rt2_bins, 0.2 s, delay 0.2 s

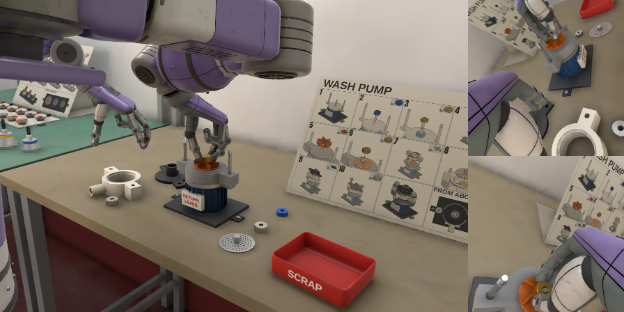R 469 3 126, 0 0 -100, 88 -48 0, 15, tips 16 32 124, 23 62 125, 5 63 125, -10 40 61. L 420 223 119, 0 0 -100, -58 82 0, 96, tips 15 10 123, 23 -104 125, 6 -104 125, -10 -41 65. Base. Camera -167 -525 416, 77 55 -33, 59 -81 3

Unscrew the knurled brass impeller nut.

0 128 128 128 128 128 206 255 128 128 128 128 128 128 128 128 128 128 129 127 128 128 128 128 128 128 0 128 128 128 128 128 128 128 128 128 128 128 128 128 128 128
